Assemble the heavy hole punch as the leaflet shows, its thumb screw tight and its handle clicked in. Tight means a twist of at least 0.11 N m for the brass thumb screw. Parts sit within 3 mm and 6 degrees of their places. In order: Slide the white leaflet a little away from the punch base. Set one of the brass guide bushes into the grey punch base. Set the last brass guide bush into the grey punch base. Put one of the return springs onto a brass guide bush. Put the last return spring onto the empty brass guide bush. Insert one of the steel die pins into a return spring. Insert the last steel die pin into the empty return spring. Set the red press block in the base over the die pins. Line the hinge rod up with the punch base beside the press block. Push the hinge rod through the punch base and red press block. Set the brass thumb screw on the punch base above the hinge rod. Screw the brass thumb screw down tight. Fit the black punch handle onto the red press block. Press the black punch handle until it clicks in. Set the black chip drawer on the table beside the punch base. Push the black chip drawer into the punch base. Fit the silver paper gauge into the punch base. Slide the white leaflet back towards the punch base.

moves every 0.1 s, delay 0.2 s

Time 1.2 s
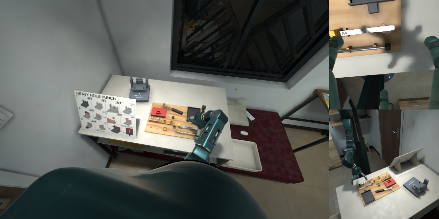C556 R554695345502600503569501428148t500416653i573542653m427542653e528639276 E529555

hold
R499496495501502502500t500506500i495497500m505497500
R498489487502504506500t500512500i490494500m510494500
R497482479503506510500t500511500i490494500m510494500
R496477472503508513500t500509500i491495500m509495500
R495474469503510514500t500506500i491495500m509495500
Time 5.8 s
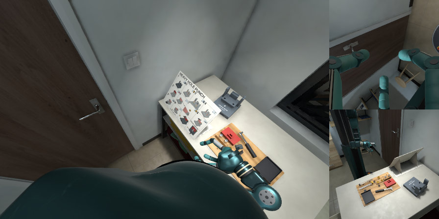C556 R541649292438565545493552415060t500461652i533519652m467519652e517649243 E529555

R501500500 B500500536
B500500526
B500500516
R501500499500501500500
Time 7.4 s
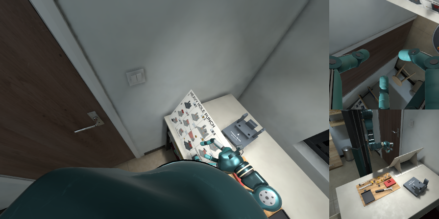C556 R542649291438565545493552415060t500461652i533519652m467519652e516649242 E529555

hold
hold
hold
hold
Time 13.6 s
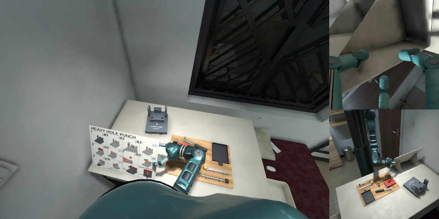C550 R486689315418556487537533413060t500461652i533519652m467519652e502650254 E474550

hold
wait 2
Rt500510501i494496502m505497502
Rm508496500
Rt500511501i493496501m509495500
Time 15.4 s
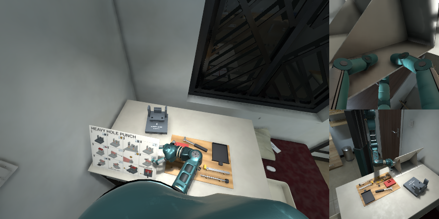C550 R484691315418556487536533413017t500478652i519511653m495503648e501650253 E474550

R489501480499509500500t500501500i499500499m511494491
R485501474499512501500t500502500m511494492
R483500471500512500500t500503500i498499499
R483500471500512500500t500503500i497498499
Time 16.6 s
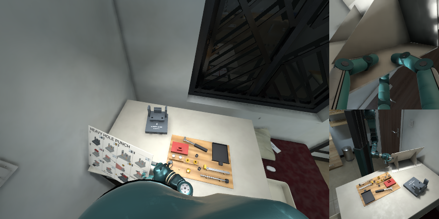C550 R472691295419556514507533406015t500479653i520511653m497502647e477648224 E474550

R500500500500500499500t500499500m501500500
Ri501500500m499500500
Rt500499500i501501500
Rt500498500i502501500m499501499
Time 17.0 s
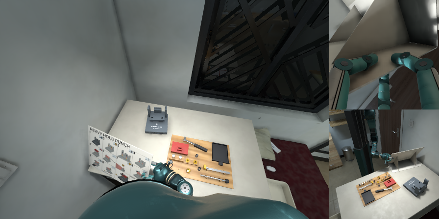C550 R472691295419557513508533406018t500478653i520512653m495503648e477648224 E474550

R500499500t500497500i503502500m498501500
Rt500493500i507504500m488507502
R502498499t500488500i513508499m478512504
R511493498t500491500m480512504
R521487497i505503500m486508503
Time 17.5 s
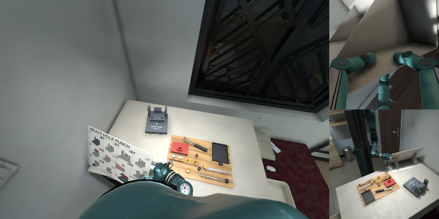C550 R473690295419557513508533406035t500471653i527516653m485509649e477648224 E474550

R527483497500499499500i499499501
R530484500500499497500m497502501
R534490507500498491500i497498500
R536497513500496485500
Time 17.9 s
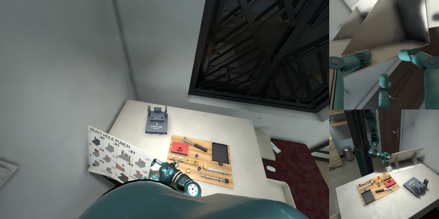C550 R483684294420559513509533406052t500466653i532518653m471516652e479649230 E474550

R537502516500495483500
R537505517500495482500
R538508516501495482500
R538511516501495482500
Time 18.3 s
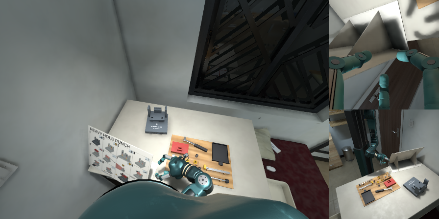C550 R499685300435576509522530407052t500466653i530517653m471517652e489651238 E474550

R539513516501494482500
R539514516500493482500
R540516516500493482500
R540518517501493482500
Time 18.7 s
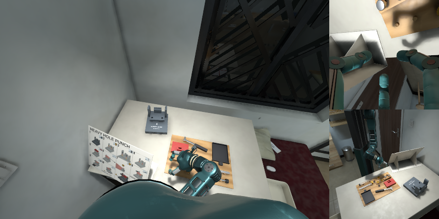C550 R516691307456590505537523410052t500466653i530517653m471517652e499651246 E474550

R540520517501492482500
R540522517500492483500
R539523517500492483500
R537523516500492484500
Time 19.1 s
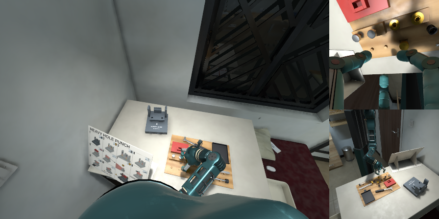C550 R534699314480598501551512415052t500466653i530517653m471517652e507649253 E474550

R530520513500493487500
R522515509500495490500
R511508505500497494500
hold
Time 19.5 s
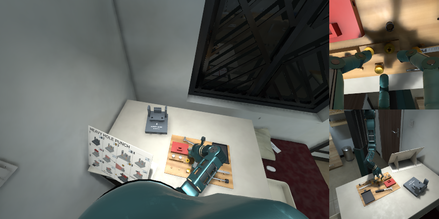C550 R548708319498600499561501421052t500466653i530517653m471517652e512647259 E474550

hold
hold
R500504499t500503500i497498500m502499500
R500509499t500506500i495497500m504498500
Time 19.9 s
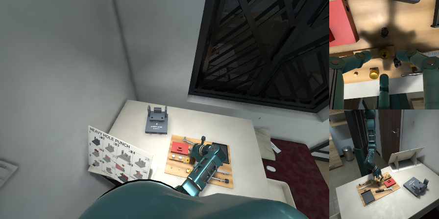C550 R549709320501600499562499422052t500466653i530517653m471517652e513647260 E474550

R500510500
R500510500501500500500t500505500i495497500m504498500
R500510500t500502500i498499500m501499500
R500511499t500507498i492495497m507496498
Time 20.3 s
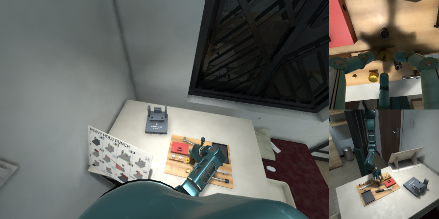C550 R549712320500600500562500422041t500472653i525514653m474515652e513647260 E474550

R500512500t500501500i499499500m502499500
R500513500
R500509500
hold
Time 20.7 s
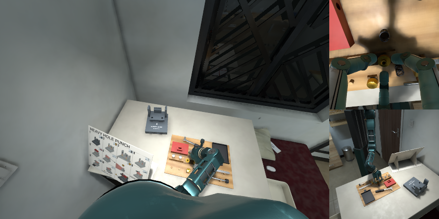C550 R549718319500600500562500421034t500475652i521512652m478513652e513647260 E474550

R500499500500501500500
hold
hold
Rt500503500i498499500m502499500
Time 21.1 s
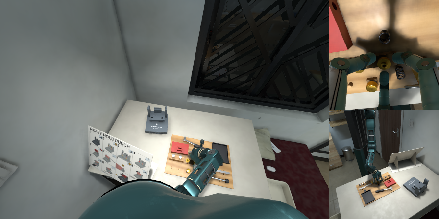C550 R549718319500600500561500421035t500474653i522513652m477513652e513647261 E474550

Rt500505500i496497500m504498500
Rt500505500
Rt500505500i496497500m504498500
Rt500505500i495497500m504498500
Rt500505500m504498500
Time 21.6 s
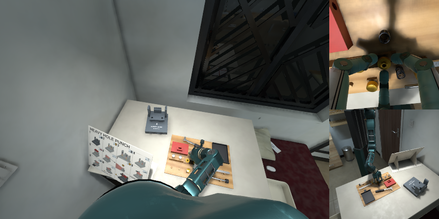C550 R549718319500600500561500421027t500479653i519511653m481511652e513647260 E474550

Rt500501500i499500500m504498500
Rm502499500
Rt500506497i492495496m506497497
Rt500512495i486492493m511494494
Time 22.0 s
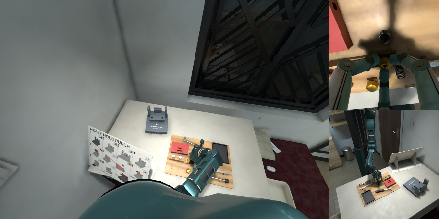C550 R549718319500600500561500421022t500482653i517510653m484509653e513647260 E474550

hold
hold
R499488500t500509496
R497476503500499500500i487492493
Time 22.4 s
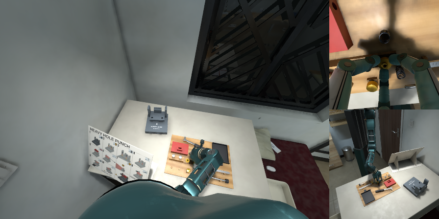C550 R549718319500600500561500421019t500483652i516509653m485509652e513647260 E474550

R488470513499496500500
R477470523497494500500t500510496i486492493m511494495
R469471531496493500500t500509496m510494495
R466471533497493500500
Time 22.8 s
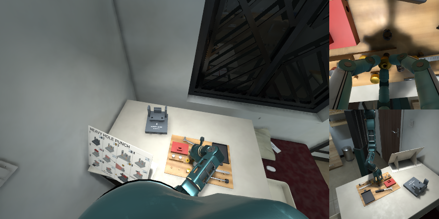C550 R546709323500600499564499423019t500483652i516509653m485509652e512647263 E474550

R464471533498493500500
R463472531498494500500t500511495i485491492m512494494
R461473529498494500500t500509496i487492494m510495495
R460473528499494500500m510495495
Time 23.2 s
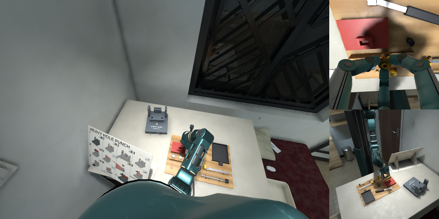C550 R531696336502600495572495430019t500483653i516509653m485509652e510644271 E474550

R459473527499494500500m510495495
R458474525499495500500
R456475523500495500500
R455475521500495500500
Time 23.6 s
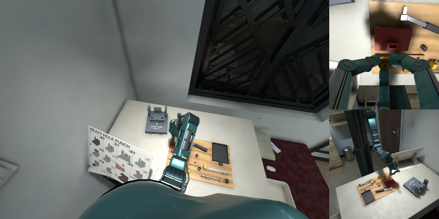C550 R514685348503600493577493437019t500483653i516509653m485509652e505640282 E474550

R454474518500495500500
R453475516500495500500
R452476514501495500500
R451476513501495500500
